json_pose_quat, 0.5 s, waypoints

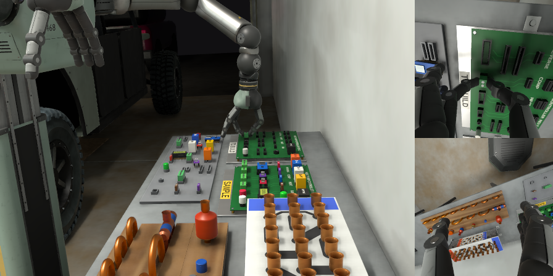R 406 -357 374, 0 0 -100, 0 100 0, 126, tips 0 -75 145, 23 74 147, 0 74 147, -23 74 147. L 478 434 41, -7 -1 -100, 96 28 -7, 8, tips 0 12 143, 23 -77 145, 0 -13 146, -23 -78 145. Base. Camera 929 -998 448, -37 89 -27, 93 37 -6
{"right": {"position": [0.406, -0.357, 0.374], "rotation": [0.002, 0.000, -1.000, 0.002], "gripper": 0.126, "thumb": [0.000, -0.075, 0.145], "index": [0.023, 0.074, 0.147], "middle": [0.000, 0.074, 0.147], "ring": [-0.023, 0.074, 0.147]}, "left": {"position": [0.478, 0.434, 0.041], "rotation": [0.023, -0.598, -0.801, 0.024], "gripper": 0.008, "thumb": [0.000, 0.012, 0.143], "index": [0.023, -0.077, 0.145], "middle": [0.000, -0.013, 0.146], "ring": [-0.023, -0.078, 0.145]}, "base": [0.000, 0.000, 0.000]}

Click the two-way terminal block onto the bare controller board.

{"right": {"position": [0.405, -0.357, 0.374], "rotation": [0.001, 0.000, -1.000, 0.001]}, "left": {"position": [0.477, 0.432, 0.051], "rotation": [0.017, -0.601, -0.798, 0.023], "gripper": 0.010, "thumb": [0.000, 0.014, 0.144], "middle": [0.000, -0.014, 0.146]}, "base": [-0.001, 0.000, 0.000]}
